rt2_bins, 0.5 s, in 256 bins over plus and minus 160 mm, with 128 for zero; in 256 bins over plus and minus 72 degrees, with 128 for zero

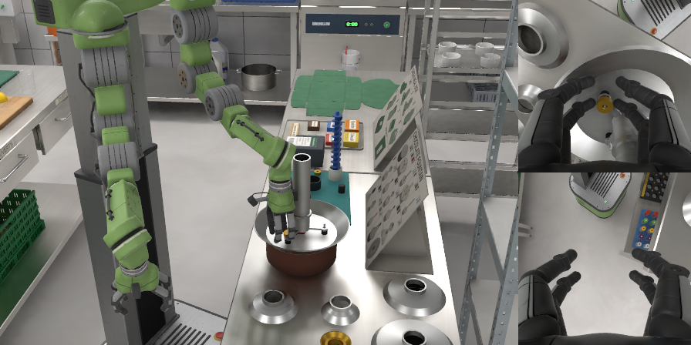R 378 -493 177, -19 28 -94, 82 58 1, 75, tips 18 -45 147, 18 45 147, -18 45 146, -18 -45 147. L 493 -36 125, 0 0 -100, -69 72 0, 27, tips 19 22 146, 18 -21 146, -18 -21 147, -18 21 147. Base. Camera 1198 -1353 1149, -44 76 -48, 87 49 -3

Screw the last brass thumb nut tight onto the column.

0 128 128 128 128 128 128 103 128 128 128 128 128 128 128 128 128 128 128 128 128 128 132 128 128 128 190 128 128 128 128 129 128 128 127 128 128 129 128 128 128 128
